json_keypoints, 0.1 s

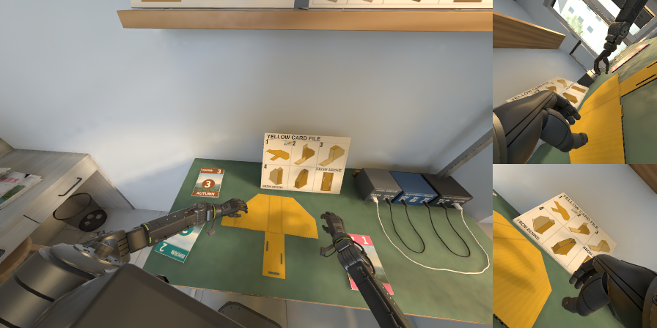R 567 -159 46, 49 17 -85, 81 27 52, 24, tips 13 21 105, 18 58 105, 3 57 105, -10 58 102, -23 60 92. L 473 189 46, 38 -42 -82, -55 61 -57, 24, tips 13 -21 105, 18 -57 105, 3 -58 105, -10 -58 102, -23 -60 92. Base. Head 22 44. Camera 129 31 734, 66 27 -70, 37 -93 0
{"right": {"points": [507.6, -179.2, 148.2, 549.1, -165.2, 34.3, 584.5, -153.3, 57.1], "thumb": [12.6, 21.1, 104.7], "index": [17.6, 57.5, 105.3], "middle": [3.4, 57.5, 105.2], "ring": [-10.4, 58.2, 102.3], "little": [-23.3, 60.0, 92.0]}, "left": {"points": [427.0, 240.4, 144.6, 461.2, 202.8, 33.7, 485.2, 176.2, 58.8], "thumb": [12.8, -21.1, 104.8], "index": [17.6, -57.3, 105.3], "middle": [3.4, -57.7, 105.1], "ring": [-10.4, -58.2, 102.2], "little": [-23.0, -60.0, 92.0]}, "base": [0.0, 0.0, 0.000], "head": [0.382, 0.774]}

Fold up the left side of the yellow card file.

{"right": {"points": [507.9, -178.5, 146.4, 549.2, -164.6, 32.4, 585.0, -152.6, 55.4], "thumb": [12.8, 20.5, 105.0], "index": [17.6, 57.7, 105.3], "middle": [3.5, 57.3, 105.3], "ring": [-10.4, 58.6, 102.3], "little": [-23.2, 59.8, 92.0]}, "left": {"points": [427.0, 240.4, 143.4, 461.1, 202.9, 32.4, 485.3, 176.0, 57.7], "thumb": [12.9, -20.8, 104.9], "index": [17.5, -57.5, 105.3], "middle": [3.5, -57.0, 105.3], "ring": [-10.4, -57.7, 102.3], "little": [-22.9, -59.8, 92.0]}, "base": [0.1, 0.1, 0.000]}
